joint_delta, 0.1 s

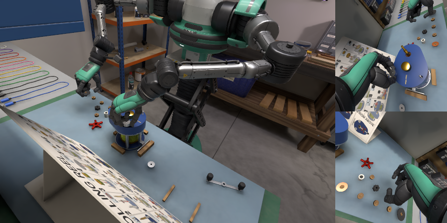R joints 89 65 -109 115 39 -52 73, 492 -234 93, 1 0 -100, 100 -1 1, 19, tips 17 24 106, 17 71 107, 7 43 74, -10 40 66, -21 39 59. L joints 82 38 -88 86 87 -47 -9, 562 53 150, 0 -2 -100, -57 82 -2, 16, tips 13 -31 123, 24 -63 125, 6 -62 124, -10 -40 62, -21 -40 56. Torso joints 292. Base. Camera 857 358 525, -70 -38 -60, -56 82 12

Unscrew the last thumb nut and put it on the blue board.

R500501500501499500500499t500501501i500500500m500500500r500500500l500500500 L521509462579280491868485t503489497i499507498m500505498r500500497l500500499 B500500500
